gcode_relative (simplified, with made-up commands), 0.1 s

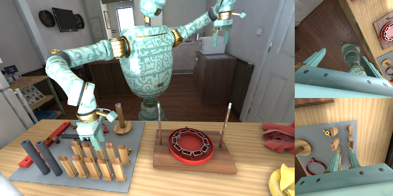R 405 -529 180, -2 1 -100, 80 -60 -2, 30. L 398 255 427, 0 0 -100, 0 -100 0, 110. Base. Camera 819 -569 543, -74 49 -47, 59 80 -9

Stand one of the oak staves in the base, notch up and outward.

T1 G91 G1 X1.2 Y-8.5 Z-5.9 A0.1 B-0.1 C-2.6 S30.5
